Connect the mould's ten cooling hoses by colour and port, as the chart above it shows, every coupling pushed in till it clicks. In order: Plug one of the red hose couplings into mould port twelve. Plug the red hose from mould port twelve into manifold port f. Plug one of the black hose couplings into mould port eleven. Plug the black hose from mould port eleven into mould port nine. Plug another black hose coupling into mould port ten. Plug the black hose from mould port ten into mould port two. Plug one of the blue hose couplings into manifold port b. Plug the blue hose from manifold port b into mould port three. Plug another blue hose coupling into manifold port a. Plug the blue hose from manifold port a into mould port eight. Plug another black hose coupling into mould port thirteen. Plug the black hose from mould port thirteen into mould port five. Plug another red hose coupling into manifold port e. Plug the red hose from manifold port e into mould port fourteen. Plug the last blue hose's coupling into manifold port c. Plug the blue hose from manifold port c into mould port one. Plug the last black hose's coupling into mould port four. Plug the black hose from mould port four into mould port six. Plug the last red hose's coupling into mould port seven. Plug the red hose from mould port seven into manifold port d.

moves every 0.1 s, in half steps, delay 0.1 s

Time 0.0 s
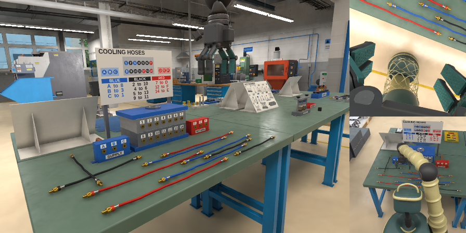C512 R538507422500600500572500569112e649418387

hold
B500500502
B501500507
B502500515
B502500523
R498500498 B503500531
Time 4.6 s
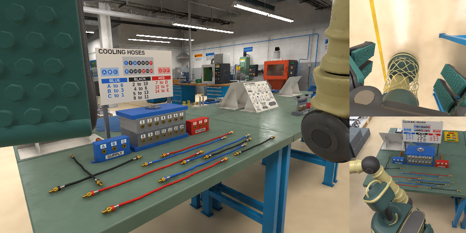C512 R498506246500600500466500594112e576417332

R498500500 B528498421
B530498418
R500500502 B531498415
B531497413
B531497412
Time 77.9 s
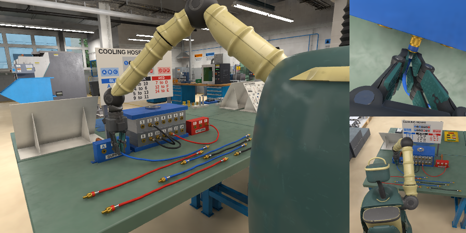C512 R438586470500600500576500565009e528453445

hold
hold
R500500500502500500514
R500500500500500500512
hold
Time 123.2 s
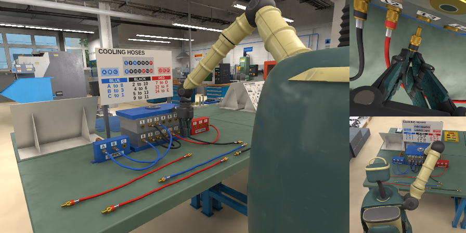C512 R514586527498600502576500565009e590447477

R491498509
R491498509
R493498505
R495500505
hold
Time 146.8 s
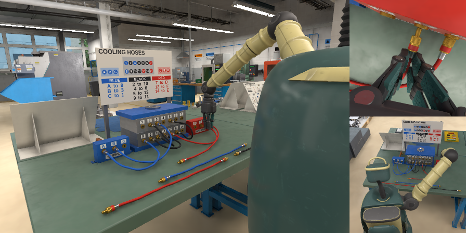C512 R550586562499600501576500565009e618460489

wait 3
R496498502
hold
R496500500
R496498500
hold
R498496502
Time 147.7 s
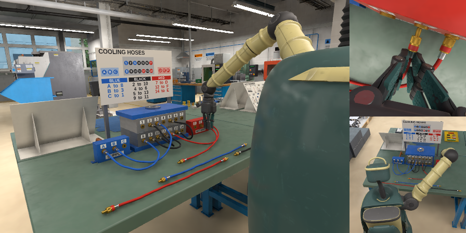C512 R550586562500600501576500565009e618460489

hold
hold
R498500498
R498500500
R496500500
R496500502500500502500
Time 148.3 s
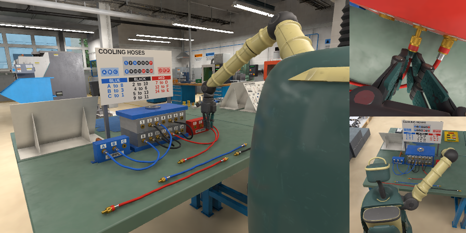C512 R550585562499600501576500565009e618460489

hold
R498500502502500502500
R496498502
R496498502
R495498505
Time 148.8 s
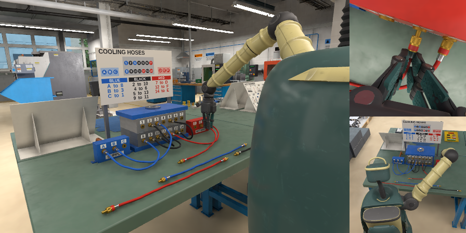C512 R550585563498600502576500565009e619460489

R497498504502498502500
R496498502
R496498502
R494498503
R495498505
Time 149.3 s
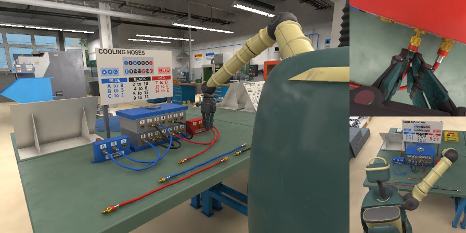C512 R550586563498600502576500565009e618460489

R495498505500498502500
hold
R496498502
R498500500500500500500
hold
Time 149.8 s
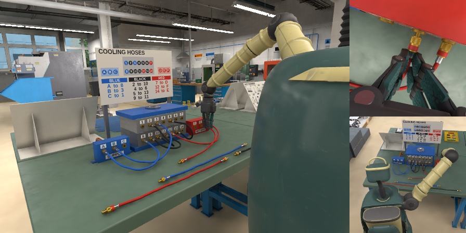C512 R550586563498600501575501566009e619461489

hold
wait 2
R496500500500500498500
R494500503
R491500507500500498500
R488500514
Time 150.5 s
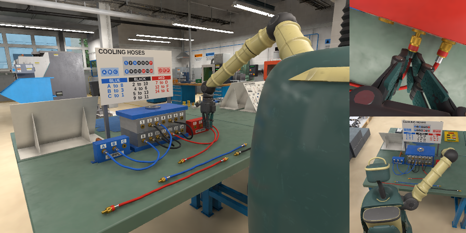C512 R549585563499600501576500565009e618461489

R484500518
R482500520
R486500516
hold
R495500507
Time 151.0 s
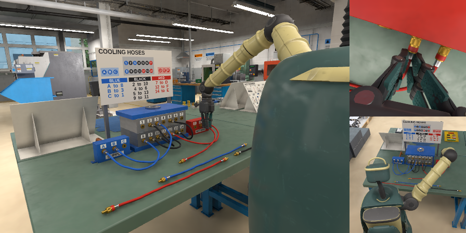C512 R548585565500600499576500565009e615462491

R500500502
R500500500
hold
hold
R500498498500500500500
hold
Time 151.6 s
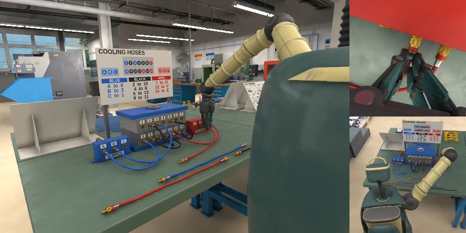C512 R548586565500600501576500565009e616461490

hold
hold
R500500498500500500514
R500500498500500500512
hold
R500498500
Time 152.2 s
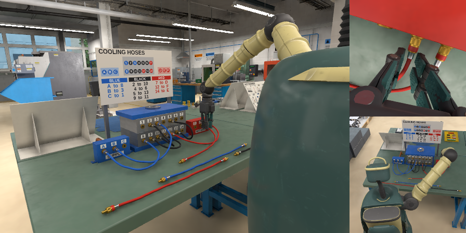C512 R548586564500600500576500565022e616461490

R500490498
R503470490
R501452474502496502540
R488446449502482502540
R477454426500468500540e526468469
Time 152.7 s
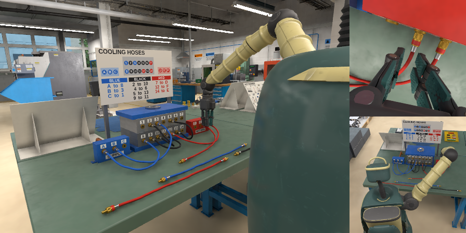C512 R548578559498600501572500569043e619456485

R469466411500460498500e525472471
R466474403500458500500
R463474398500456500500
R463472398498456500500e519478475
R461474398498456500500e520484479
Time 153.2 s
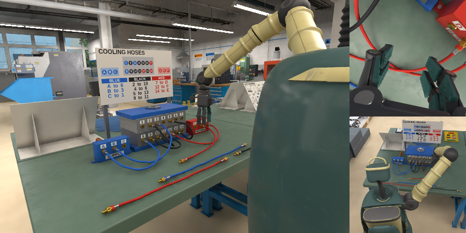C512 R540571536498600502544499590064e624449478

R461476400498456500500e516486482
R461476400498456500500e512488484
R459476398498456500500e510488487
R461482396498456502500e505492489
R461490396498456502500e499494494
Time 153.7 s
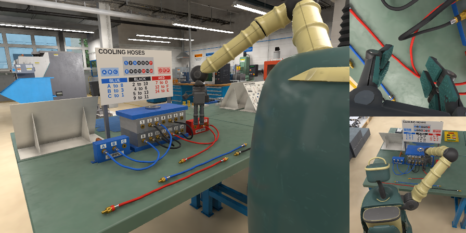C512 R530564509498600501504499600064e627444473

R461500398498456500500e490498499
R461510398498456500500e480500504
R461520400498458502500e473502509
R462526402498458502500e463504513
R465534412498460500500e458508515
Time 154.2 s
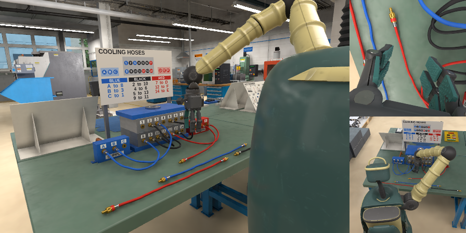C512 R520566482497600500465499594064e622442472

R473546429498462500500e454514520
R482562456498464502500
R491572479496468502500
R495566493496474502500
R498546498498482500500
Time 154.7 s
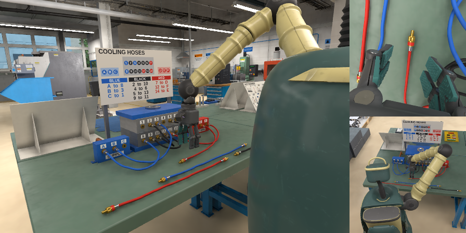C512 R515583469497600497435500576064e608448479

R500520500500490500500
R500504498
hold
R500500500
hold
hold
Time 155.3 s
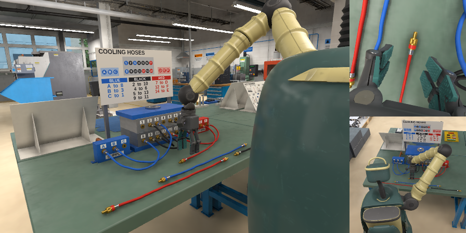C512 R515586469498600497431500573064e607449480

R500500500
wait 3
R501516508500494500462
R502534514500488500500e493524523
R501542512500488500500e485526524
R501540506500492500500e480518517
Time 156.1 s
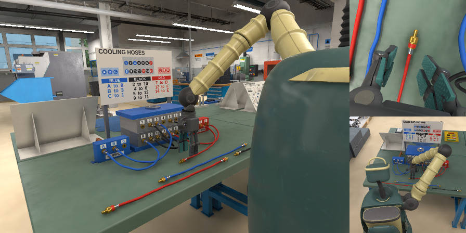C512 R515589471498600497428500570037e606452482

R500530500e479510509
R500522498e484506504
Re492502501
hold
R502506500500500500490
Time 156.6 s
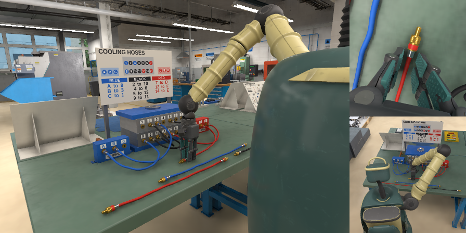C512 R515596471498600497426500567025e602454485

R502506500500500500490
R500506500500500500490
R498504500498500500485
hold
hold
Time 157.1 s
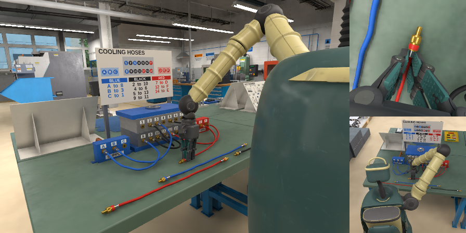C512 R516596471498600498426500567010e601454484

R500504500500500502500
hold
hold
R500482502500504500500
R500456504500512500500
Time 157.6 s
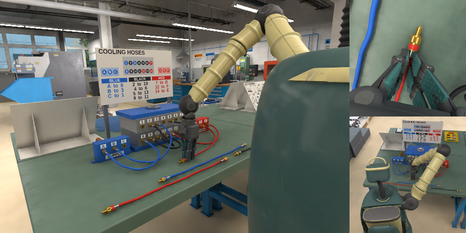C512 R515596471498600498426500567009e601454484

R501430506500528500500e543472476
R501416510500542500500
R500412514500550500500
R502414518500552498500
R504428536500550498500
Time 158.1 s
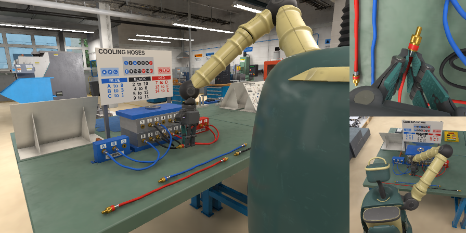C512 R516579474496600498448499585009e612446477

R507448558500548500500e526484479
R510468577498550500500
R513480587500552498500
R513482587502552498500
R511480585502552500500e495492491
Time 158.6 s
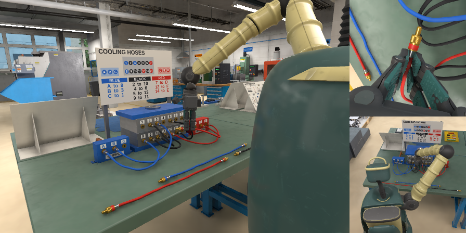C512 R518566490496600499493501600009e617441471

R511480587502552500500e493496495
R513484591502552500500
R513488589502552500500
R511494585502552500500
R512510583502550498500
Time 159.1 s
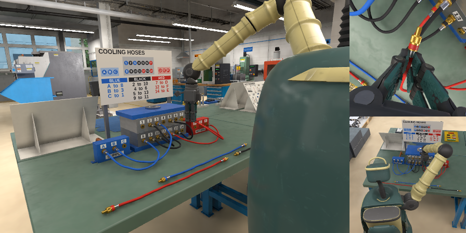C512 R521562514496600501540501591009e615439469

R510530579500550498500e458512519
R506558562502544500500e455520526
R501576540502534500500
R497580521502518500500
R493574509502506502500
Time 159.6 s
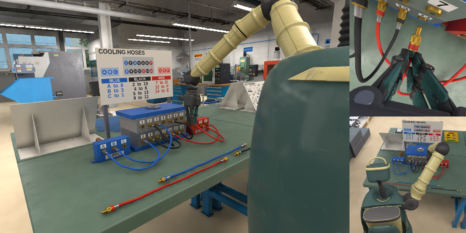C512 R523572532498600502574500567009e603444475

R494558503
R498538500
R498518498
hold
hold
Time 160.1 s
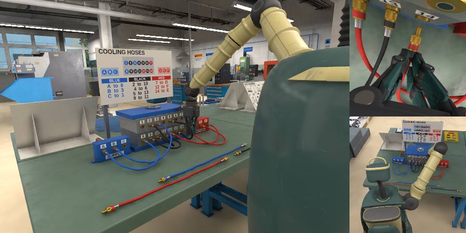C512 R522586534498600503576500565009e596449479

hold
hold
hold
R498496502498500498500
R495496507496500497500
R491498509
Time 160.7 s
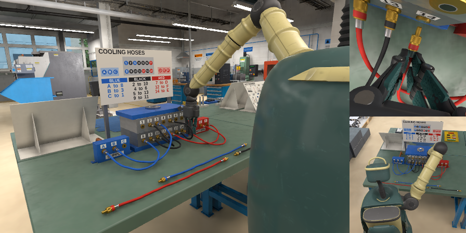C512 R522586534498600502576500565009e596449479

R491500509
R491498509
R491498509
R487498512
R488498514
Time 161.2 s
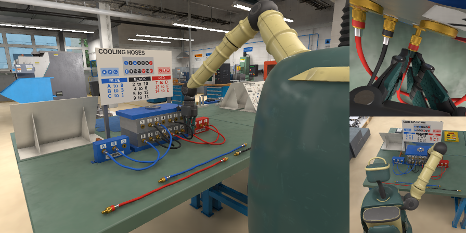C512 R520585537499600500576500565009e594451481

R484498516
R480500521e491512509
R482500518e495508507
R488498514e498504502
R495498505e504496498
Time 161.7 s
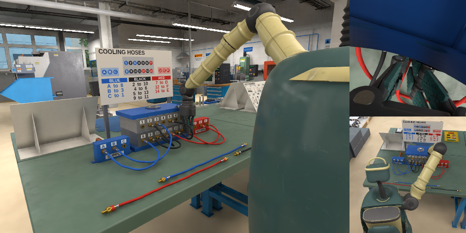C512 R518586539500600499576500565009e593453483

R500498498e507492493
Re505494495
hold
R500496498
hold
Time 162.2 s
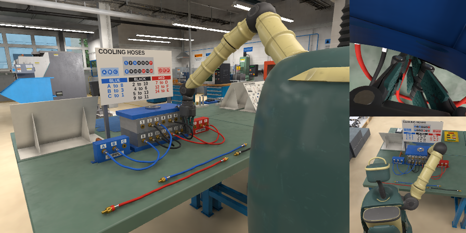C512 R518586539500600500576500565009e593452482

R500498498502500500514
R500498498502500500513
hold
hold
R500496498
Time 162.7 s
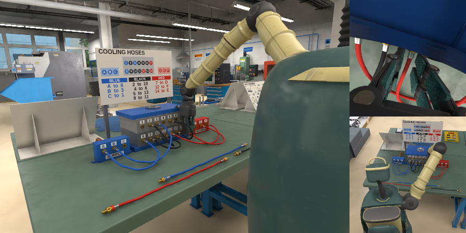C512 R518585539500600501576500565022e593452482

R501474496
R503448494
R505422491500498500500
R504408485500494500540e543468471
R498412468500482500540
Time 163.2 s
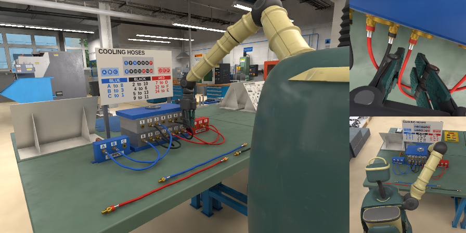C512 R519573537499600501575500566022e597447478

R493428446500470500540
R484454421500462500525
R478478404500460500500
R475494396500458500500e516484482
R477504392498458500500e512490486
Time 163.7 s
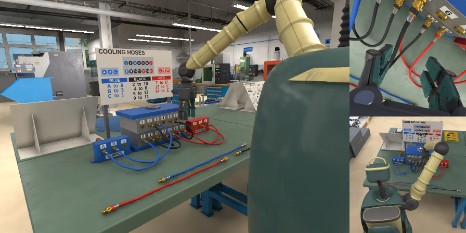C512 R515560516499600502549499587064e607438469

R477508392498458500500e507490489
R476508390498458500500e503492490
R474508390500458500500e499492492
R476508390500458500500e495494493
R477508392498458502500e491494493
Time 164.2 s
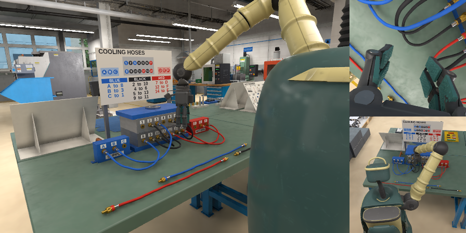C512 R510562490498600501515499599064e607436466

R475508392498458502500e487496494
R475510392498458500500
R475516392498458500500
R477532398498458502500
R478546402498458502500
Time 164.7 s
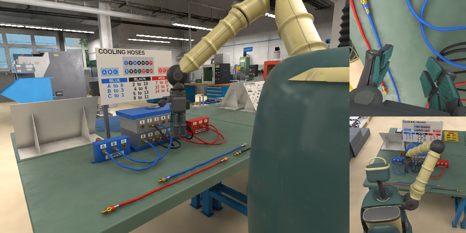C512 R504565461498600501477499597064e601434462

R478554406496458500500e437516514
R479558410496458500500e429518513
R481558414498460502500e426518505
R482554420498464502500e425516497
R486542435498470500500e437514496
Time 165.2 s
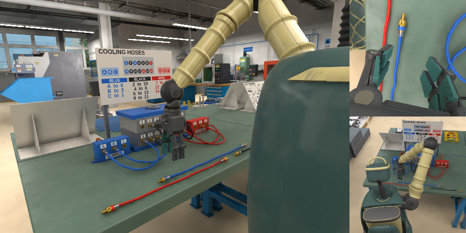C512 R498581435498600499439500579064e579437462

R488530455498478500500e453510498
R493516477e476508501
R497506490498498502500
hold
hold
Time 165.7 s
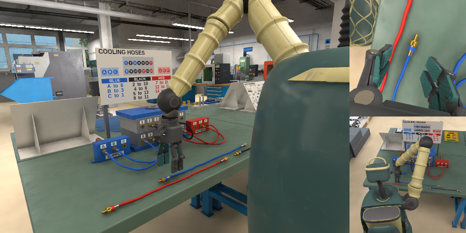C512 R497586429497600498432500573064e572438461

hold
R500500500
R502500502
hold
hold
R500500500
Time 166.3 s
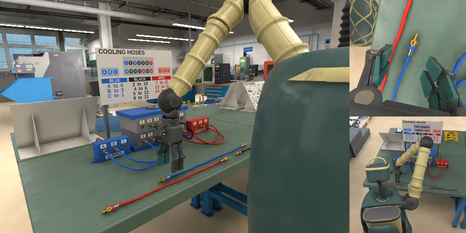C512 R497586429497600498432500573064e573438461

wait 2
R505516505500504500462
R509534511500506500500
R509542509500506500500
R505540505500504500500
R502532502
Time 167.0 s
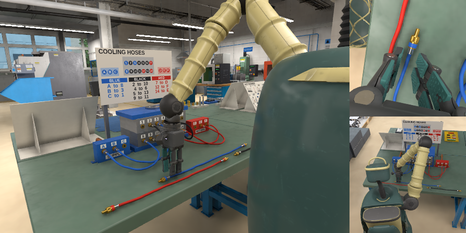C512 R499592431497600497434500575025e569439461

R500522500500502500500
R500512500
hold
R500506500500500500490
R500506498500500500490
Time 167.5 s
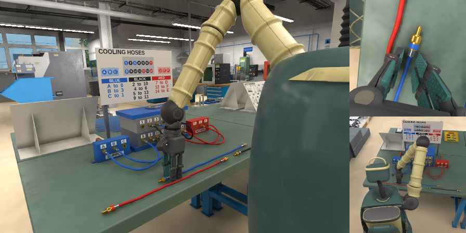C512 R499596431497600498435500576025e564440459

R500504498500500500490
R500504500500500500485
R500504500
hold
hold
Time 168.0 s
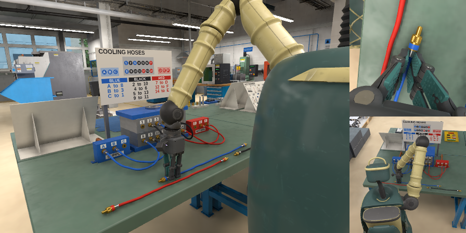C512 R499596431498600498435500576009e563440459

hold
R495480505498506502500
R487456512498516502500
R480434519500532500500e548480498
R471426524500546498500e540474485
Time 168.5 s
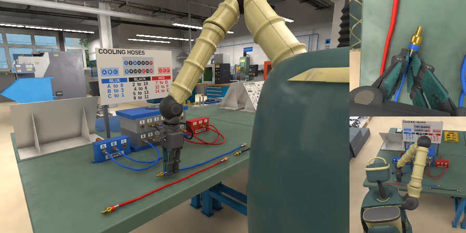C512 R497590433497600498442500581009e568439459

R462428531500554498500e529474476
R456436538500556500500e517478474
R451444544500556500500e503482473
R446450549500554500500e489486473
R440464550502554500500e472492473
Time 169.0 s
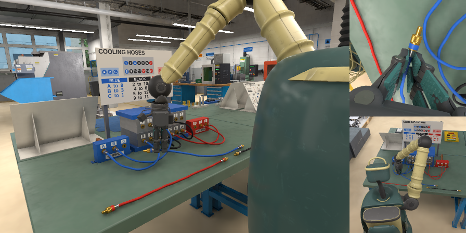C512 R486573443496600499489501599009e574432454

R438476554502556500500e459498475
R436490556500556500500
R435500558500554500500
R435512558502554500500
R434518556502554500500
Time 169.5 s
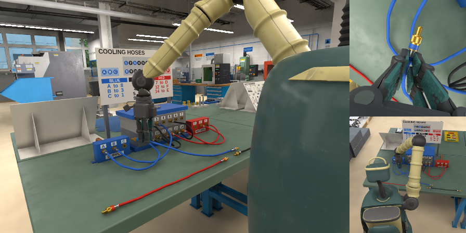C512 R469569458498600501539500592009e563433448

R438526554502556502500
R444536551502552502500
R455550544500538502500
R468560534500522502500e448544517
R479554523502510502500e462536517
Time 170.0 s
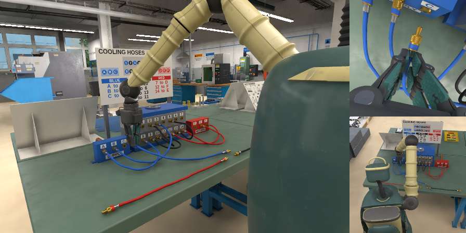C512 R454579471498600502574500567009e544441445

R488538514e475526511
R495518505500500500500e489512505
R500506500500500500500e496504500
hold
R502500500
